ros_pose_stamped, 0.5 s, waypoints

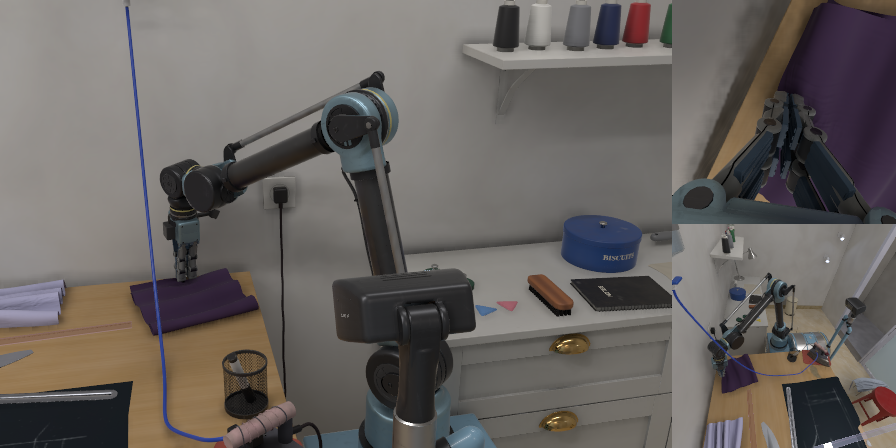R 753 417 836, 10 3 -99, -96 -27 -11, 1. Camera -948 436 1636, 90 -21 -37, -22 -97 1
pose: {position: {x: 0.7526, y: 0.4172, z: 0.8357}, orientation: {x: -0.796, y: 0.603, z: -0.033, w: 0.041}}
gripper: {position: 0.0014}

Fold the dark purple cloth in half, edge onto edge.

pose: {position: {x: 0.7521, y: 0.4172, z: 0.8358}, orientation: {x: -0.796, y: 0.603, z: -0.032, w: 0.041}}
gripper: {position: 0.0416}
